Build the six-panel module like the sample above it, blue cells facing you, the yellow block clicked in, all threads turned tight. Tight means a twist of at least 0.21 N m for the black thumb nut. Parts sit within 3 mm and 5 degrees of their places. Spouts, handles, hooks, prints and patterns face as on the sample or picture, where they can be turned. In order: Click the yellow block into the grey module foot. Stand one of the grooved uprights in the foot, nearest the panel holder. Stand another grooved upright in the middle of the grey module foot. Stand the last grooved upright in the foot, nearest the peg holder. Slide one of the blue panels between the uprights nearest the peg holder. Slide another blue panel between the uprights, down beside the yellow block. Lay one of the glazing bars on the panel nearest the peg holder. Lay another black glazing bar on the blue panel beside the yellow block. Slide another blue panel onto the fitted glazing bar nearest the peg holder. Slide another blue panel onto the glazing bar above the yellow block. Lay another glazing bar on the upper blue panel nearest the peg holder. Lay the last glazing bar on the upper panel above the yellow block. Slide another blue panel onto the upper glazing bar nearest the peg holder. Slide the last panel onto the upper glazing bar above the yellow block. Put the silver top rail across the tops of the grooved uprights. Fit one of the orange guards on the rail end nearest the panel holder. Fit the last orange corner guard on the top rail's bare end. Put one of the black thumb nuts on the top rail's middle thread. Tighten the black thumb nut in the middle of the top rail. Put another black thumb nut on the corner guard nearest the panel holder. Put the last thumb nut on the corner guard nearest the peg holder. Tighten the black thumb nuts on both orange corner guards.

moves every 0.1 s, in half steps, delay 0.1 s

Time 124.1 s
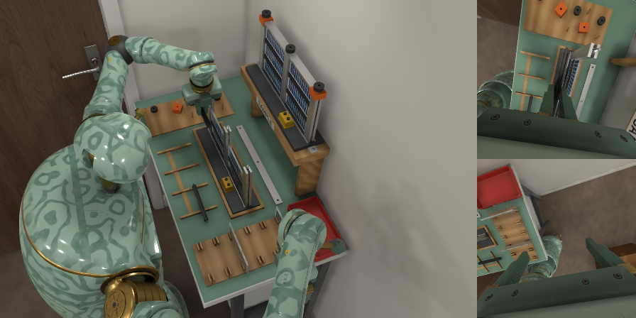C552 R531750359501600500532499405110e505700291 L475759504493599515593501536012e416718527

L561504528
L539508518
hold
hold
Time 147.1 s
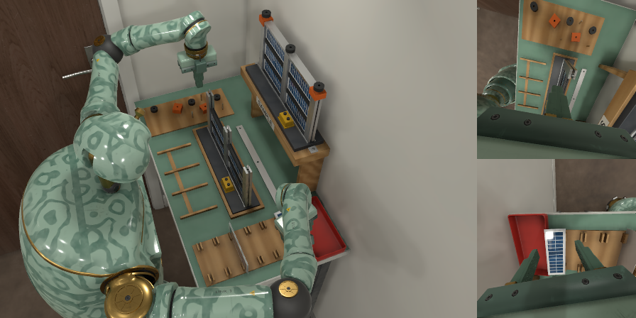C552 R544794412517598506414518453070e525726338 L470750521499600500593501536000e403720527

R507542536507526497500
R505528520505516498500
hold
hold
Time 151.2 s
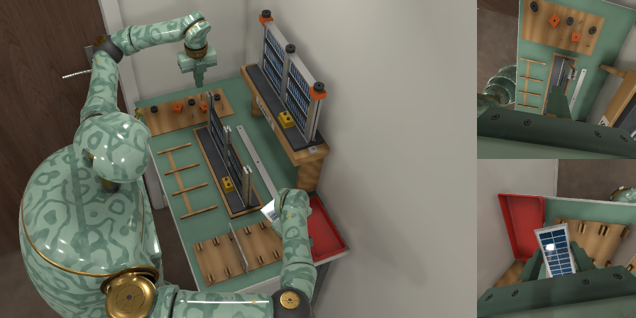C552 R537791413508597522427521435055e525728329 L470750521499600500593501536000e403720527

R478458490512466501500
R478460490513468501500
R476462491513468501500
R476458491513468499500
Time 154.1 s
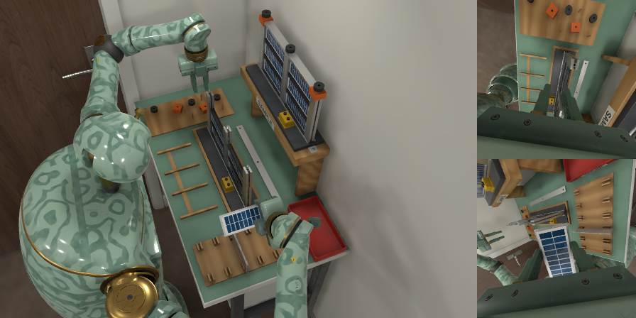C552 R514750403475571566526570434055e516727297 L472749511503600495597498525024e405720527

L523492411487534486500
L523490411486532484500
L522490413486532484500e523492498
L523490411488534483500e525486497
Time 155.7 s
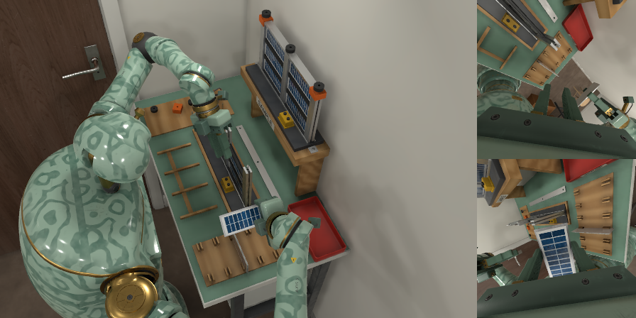C552 R514750403475571566526570434055e516727297 L494741437532583455565446446024e439713520

L524488412496526471500
L523488411496526471500
L524490412498526470500
L522496422498522472500
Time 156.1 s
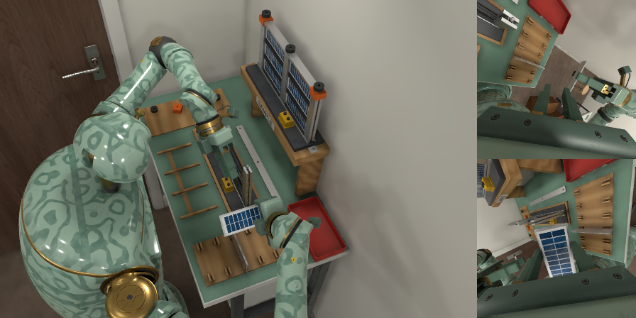C552 R514750403475571566526570434055e516727297 L499739419538575446541434437024e452713513

L519504435498518477500
R498498501 L511504462498510486500
hold
L499498498499500498500
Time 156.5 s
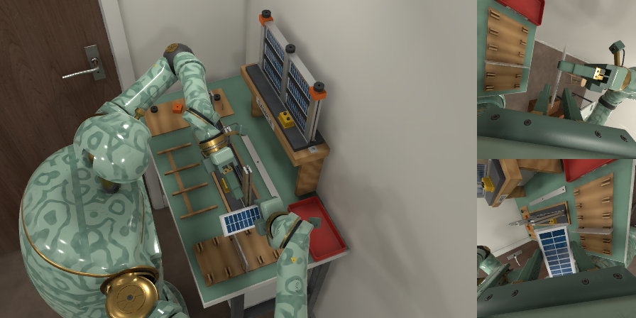C552 R514750403474571566526571434055e516727297 L502740408542569441525429434024e458714508

hold
hold
L498500501
hold
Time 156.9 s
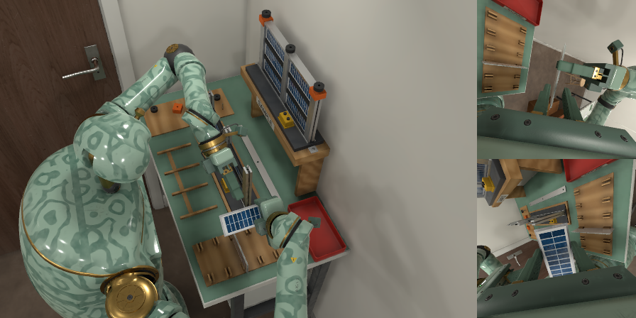C552 R514750403475571566526571434055e516727297 L502739407542569441525429434024e458714508

hold
L503502497
L506506493
L508512488
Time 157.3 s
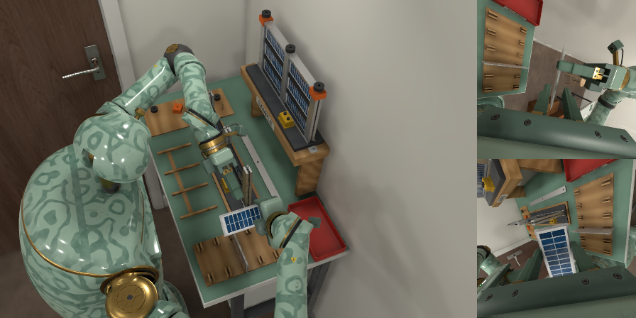C552 R514750403475571566526570434055e516727297 L502740407542569441525429434024e459714508

L510518484
L512520483e514500487
L512520483e515500485
L510518484502500499500
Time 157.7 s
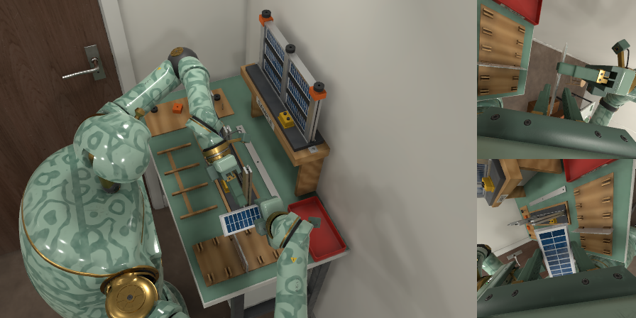C552 R514750403475571566526570434055e516727297 L505744404542569441525429434024e462715505

L510516484
L508512488
L503508492
hold
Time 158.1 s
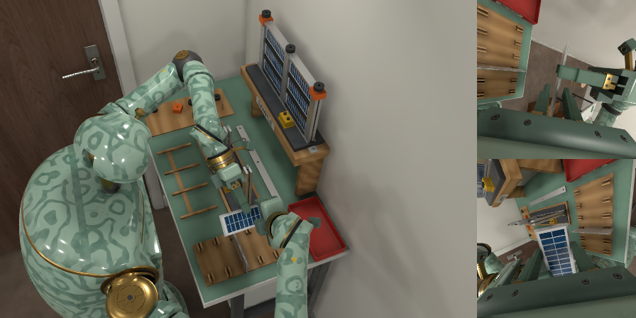C552 R514750403475571566526571434055e516727297 L507747401542569442525429434024e465716503

L500500500
L500498500500500500476
hold
hold
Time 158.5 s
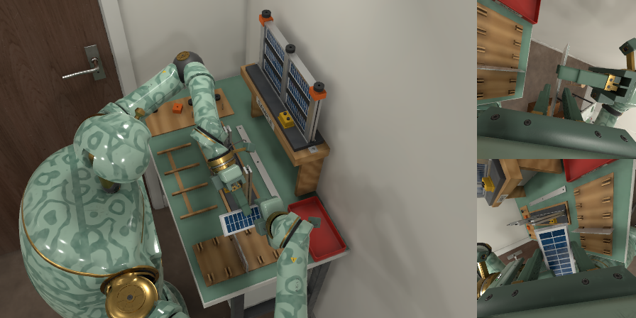C552 R514750403475571566526571434055e516727297 L507747401542569442525429434007e465716502

hold
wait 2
R499500498499500498514
hold
hold
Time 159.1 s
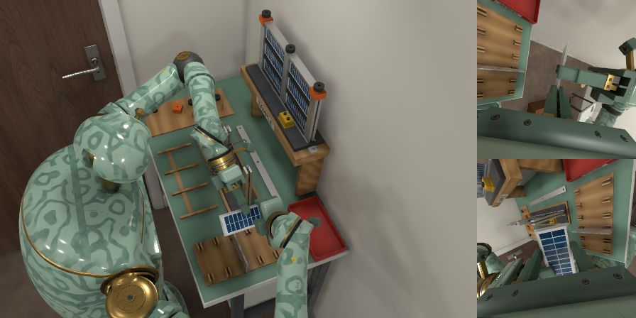C552 R514750403475571566526570434067e516727297 L507747401542569442525429434003e465716502

R498498501
R500492496
R504484485
R509470472
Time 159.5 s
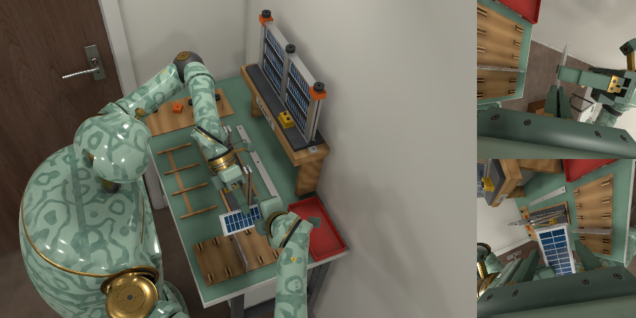C552 R514749402475571565526570434069e515727296 L507747401542569442525429434003e465716502

R514454459
R517446451
R517446451
R514454459
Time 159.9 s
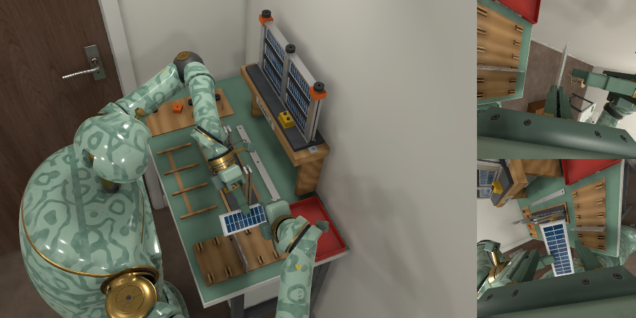C552 R518740393475571566526570434069e511723290 L507747401542569442525429434003e465716502

R509468472
R504484485
R501494493
hold
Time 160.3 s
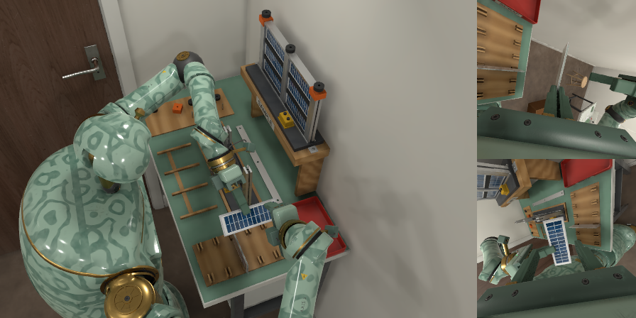C552 R520734388475571565526570434069e510722288 L507747401542569442525429434003e465716502

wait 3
R498500501
R499500503
hold
R498500501
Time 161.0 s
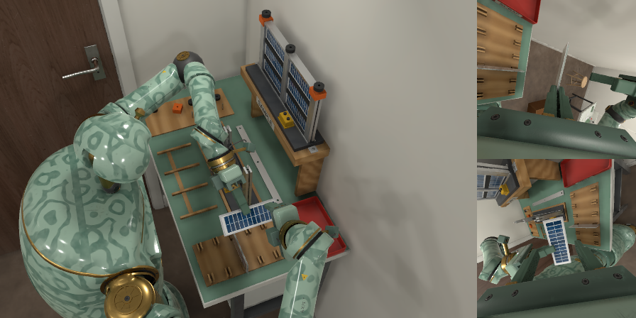C552 R520734388475571565526570434069e510722289 L507747401542569442525429434003e465716502

hold
hold
L495500518505506498500
L490500537511512495500
L487500559516518493500
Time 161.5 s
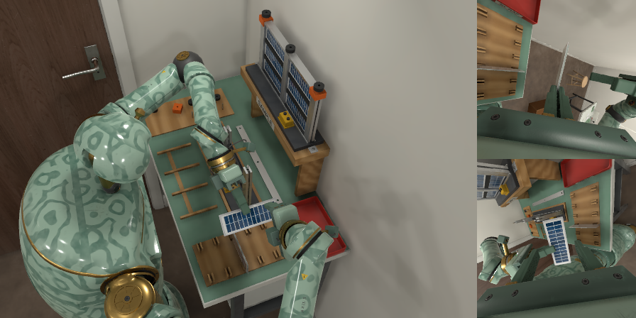C552 R520734388475571565526570434069e510722289 L506748403542570442522431431003e462716505

L485500575522524490500
L482500583526528489500
L480500583526528489500
L482502583525528491500
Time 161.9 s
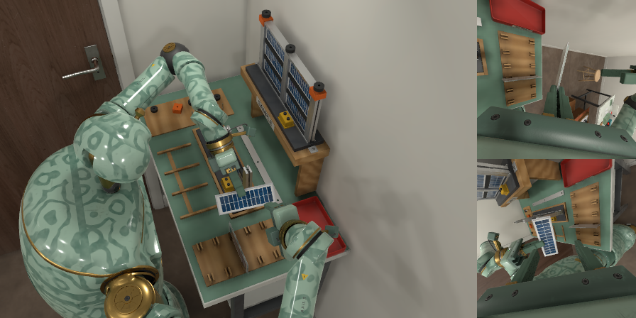C552 R520734388475571565526570434069e510722289 L504748417538575446507440420003e454715512

L483502584525528491500
L483500584525530491500e441494529
L483500584523530492500e443492524
L483500584523530492500
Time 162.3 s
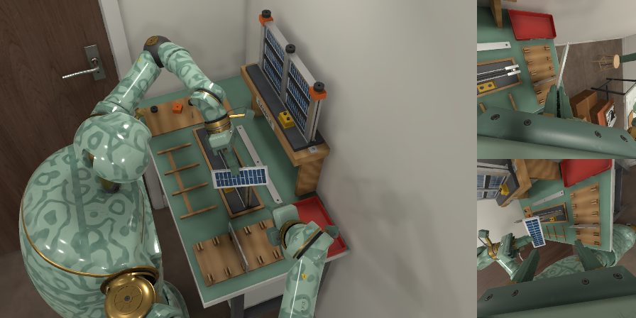C552 R520734388475571565526570434069e510722289 L500748437532582453482457412003e438714520

L483502584524530494500
L484500586524532494500
L483500584522532495500
L481500585520532495500
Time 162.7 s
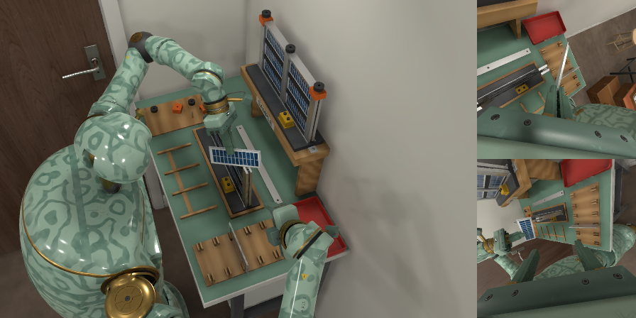C552 R520734388475571565526570434069e510722289 L497748453527587459463470412003e430715523

L481500585521532497500
L483500584521534497500
L483498584521534497500
L484498586521534497500
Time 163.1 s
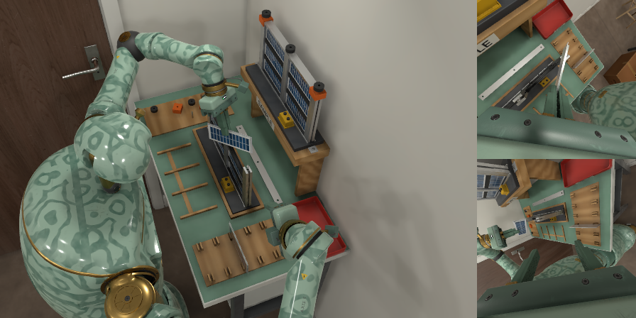C552 R520734388475571565526570434069e510722289 L492749473519592467439485422003e420716526

L484498586519534498500e472492502
L482500587517534499500
L481500585517534499500
L481500585517534499500
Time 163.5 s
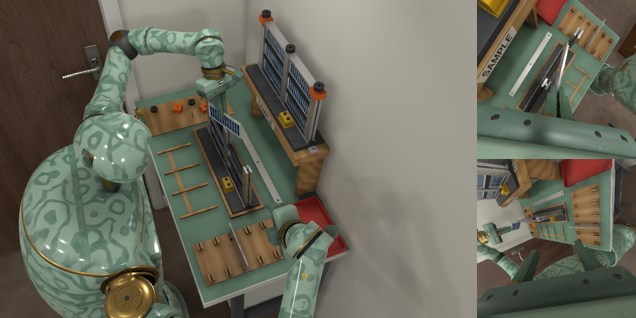C552 R520734388475571565526570434069e510722289 L488749491513596474421494439003e414715526

L483500584516534502500
L484506577514532502500
L487512565512528503500
L492510541509516500500
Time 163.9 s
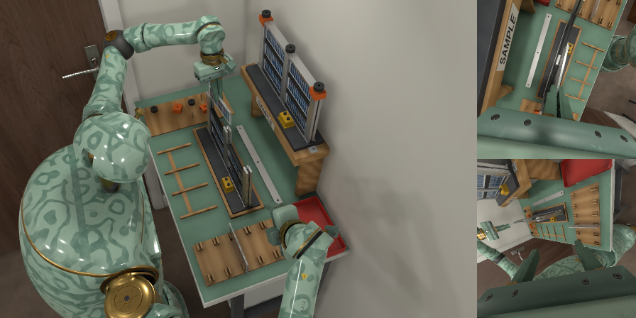C552 R520734388475571565526570434069e510722289 L485750507507598480409499459003e412715526

L498502514
hold
hold
hold
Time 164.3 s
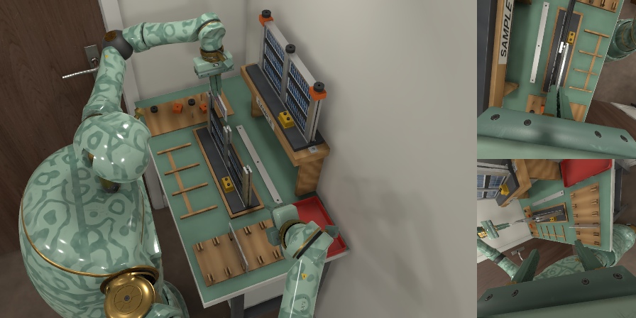C552 R520734388475571565526570434069e510722289 L484750511506598483407500463003e411715526

hold
L500504500
L500512500498500501500
L498522501496500500500
L498526501495500498500
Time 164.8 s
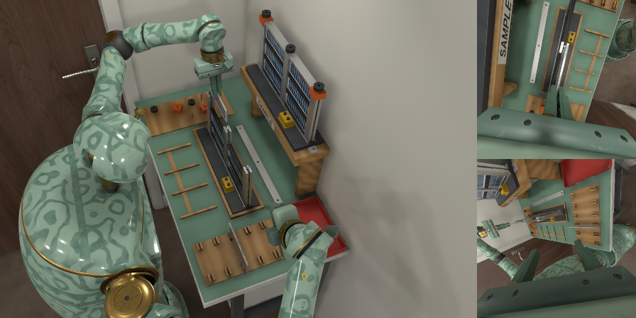C552 R520734388475571565526570434069e510722289 L484752511506598482407499463003e411717527

L497522499
L499516498
L499510498
L500506500
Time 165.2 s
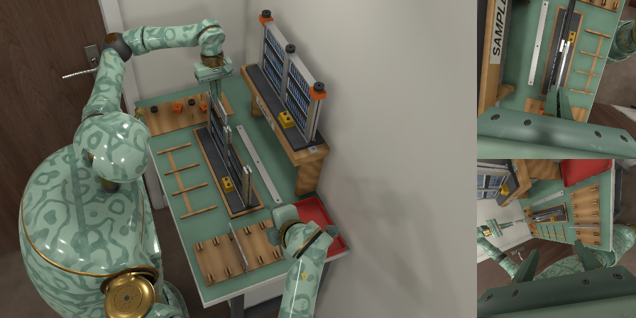C552 R520734388475571565526570434069e510722289 L484757511507598480407499463003e410718527

hold
hold
hold
L499512498
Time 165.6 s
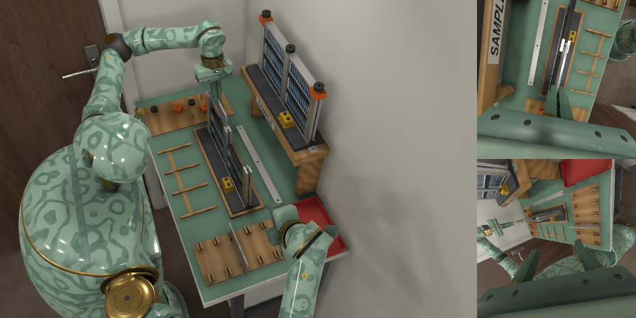C552 R520734388475571565526570434069e510722289 L484758511507598480407499463003e410718527

L499526498
L498546501
L498556501
L497546499
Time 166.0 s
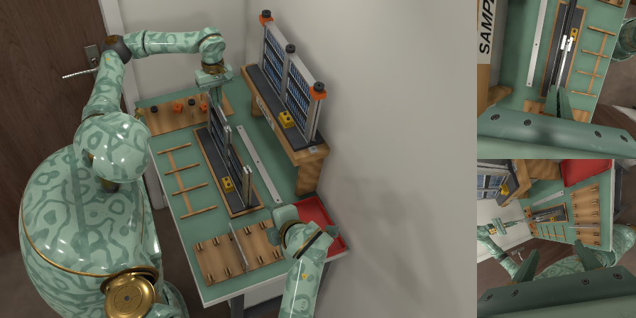C552 R520734388475571565526570434069e510722289 L484766511507598480407499463003e409721527

L500526500
L500512500
L500506500
L500502500
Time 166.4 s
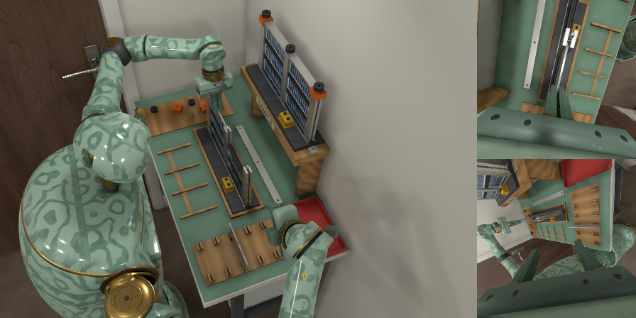C552 R520734388475571565526570434069e510722289 L484770511507598480407499463003e409723527

hold
hold
L498502501500500500528
hold
hold
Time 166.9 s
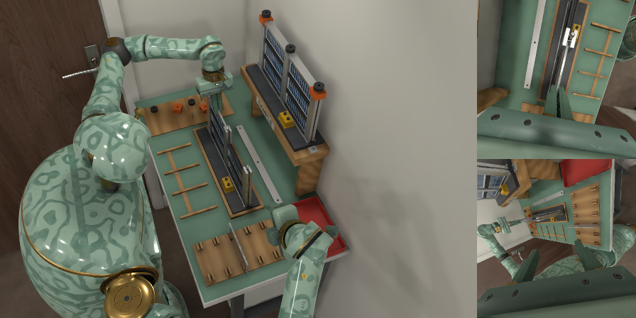C552 R520734388475571565526570434069e510722289 L484771511507598480407499463023e409723527

hold
L498484496
L498458490
L492452467
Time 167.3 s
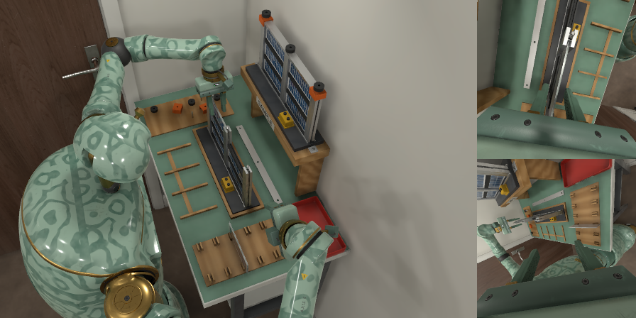C552 R520734388475571565526570434069e510722289 L484769510507598480407499463031e409722527

L483470429
Re500498500 L480490402e504488498
L483504389
L494512389500500500500
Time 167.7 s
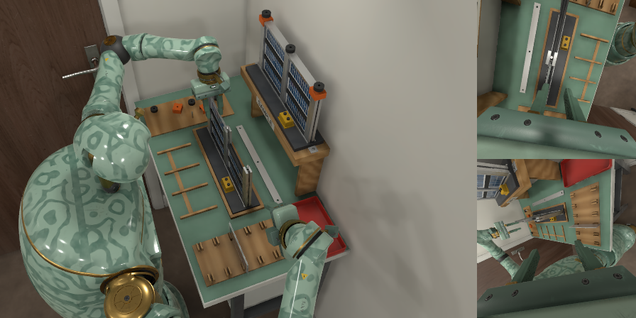C552 R520734388475571565526570434069e510722289 L481763495507598481407500463031e410720527

L505520390
L517526391500500500500
L525530390
L530532390500500500500
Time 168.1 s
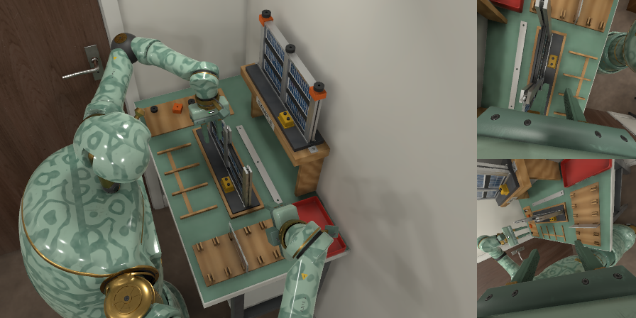C552 R520734388475571565526570434069e510722289 L483768472507598482407500463031e425717525

L529532393e605490466
L529532393
L528532391
L530532392500502500500
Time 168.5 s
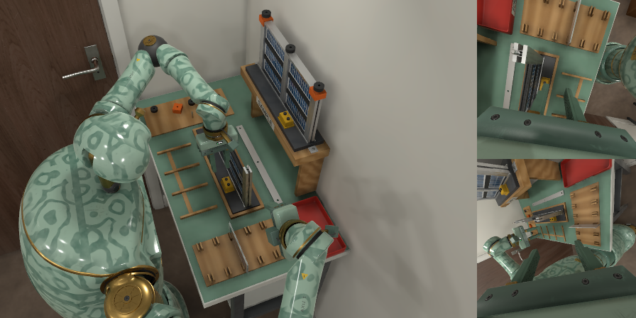C552 R520734388475571565526570434069e510722289 L490774450507598483407500463031e447716517

L530532392
L530532392
L530532390
L529534393
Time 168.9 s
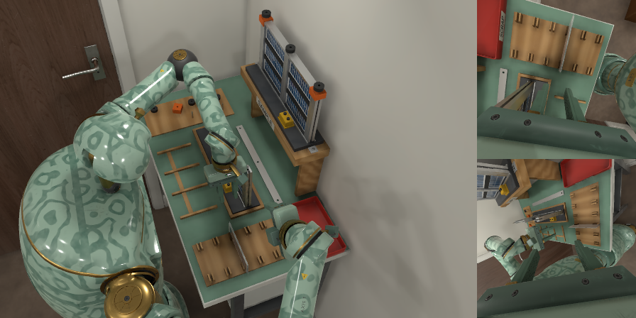C552 R520734388475571565526570433069e510722289 L496781427507598483407500464031e468719500

L527538400
L522546422
L513558455
L504552485
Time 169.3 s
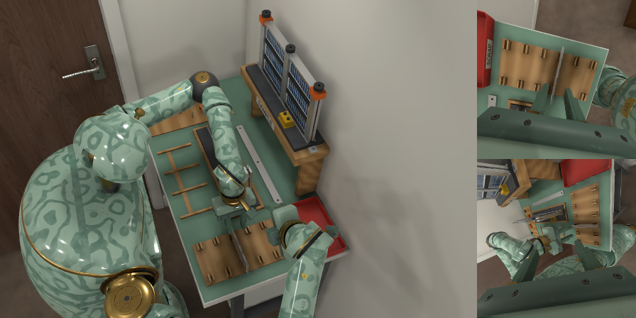C552 R520734388475571565526570434069e510722289 L501790409507598483407500464031e478725486

L501528497
hold
hold
hold
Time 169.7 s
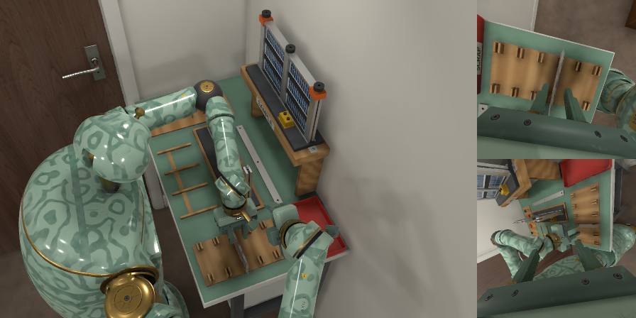C552 R520734388475571565526570434069e510722289 L501795408507598483407500464031e478728486

hold
L500512500
L499526498
L499534498
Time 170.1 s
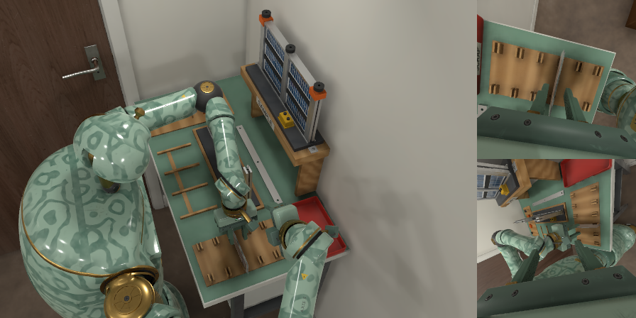C552 R520734388475571565526570434069e510722289 L501798408507598483407501464031e479729486

L500534500
L500526500
L497518499
hold
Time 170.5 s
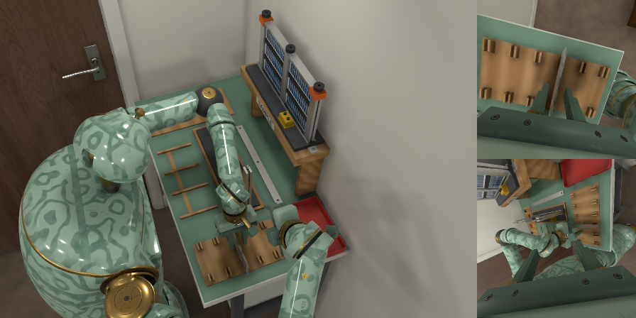C552 R520734388475571565526570434069e510722289 L501804408507598483407500464031e479733485

L500502500
hold
L500500500500500500470
hold
L498498501
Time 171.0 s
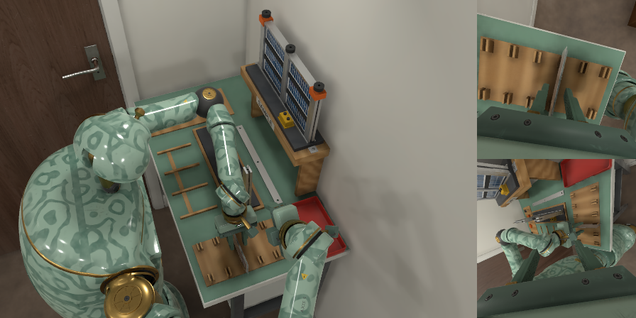C552 R520734388475571565526570434069e510722289 L501804408507598483407501464019e479733485

hold
L499482503
L499456507
L495434522
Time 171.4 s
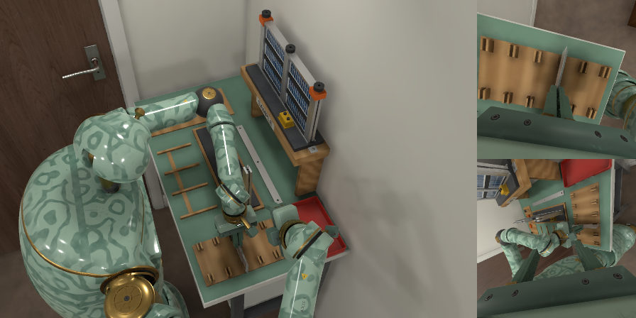C552 R520734388475571565526570434069e510722289 L501802408507598483407500464003e478731486

L487426545
L485424564
L485424570
L485424570
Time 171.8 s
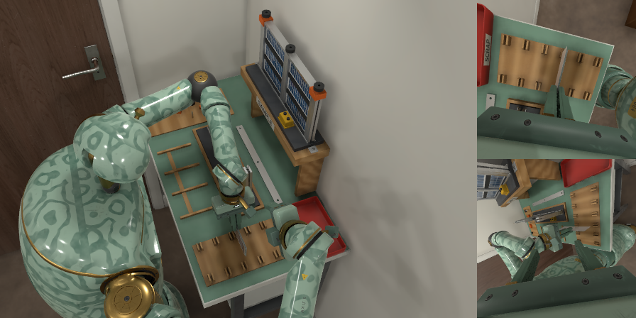C552 R520734388475571565526570434069e510722289 L499786418508598482407501464003e470721497

L485424568503500501500
L483424569
L484424571
L485424570
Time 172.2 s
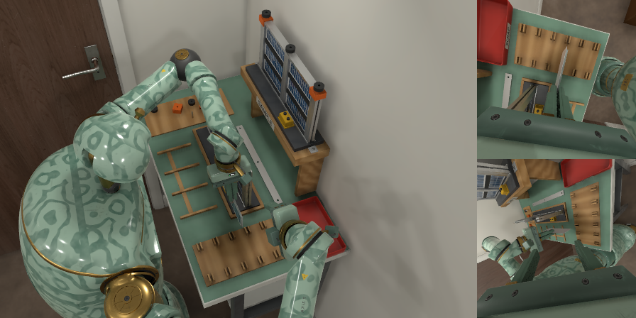C552 R520734388475571566526570434069e510722288 L496771433507598483407501464003e458712508

L485424570
L487426569
L491430572
L503444575
